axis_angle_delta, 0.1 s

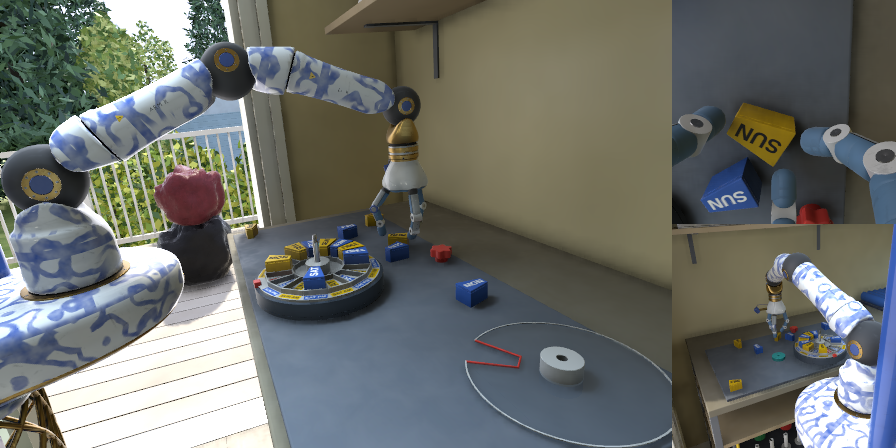R 633 -223 52, 0 0 -100, 57 -82 0, 47, tips 0 -52 147, 19 11 146, -18 11 147. Base. Camera 44 -768 318, 57 77 -29, 78 -62 -10

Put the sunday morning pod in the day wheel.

position: -0.1 0.0 -1.0; gripper: 4.7; index: 0.1 0.0 0.0; middle: 0.0 0.1 -0.1
